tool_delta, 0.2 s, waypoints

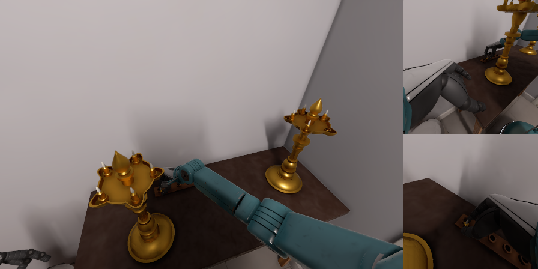R -165 613 418, -37 91 -20, -47 0 88, 9, tips 15 29 125, 15 62 126, 6 44 74. L -392 503 101, 67 74 3, 5 0 -100, 48, tips 15 -4 125, 15 -90 126, 6 -44 74. Base. Head -18 38. Camera 652, 0 62 79, 100 0 0

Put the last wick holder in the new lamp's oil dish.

R500501506500500499491t500507500i501490500m500500500 L500500500500500500501t500500500i500500500m500500500 B500500500
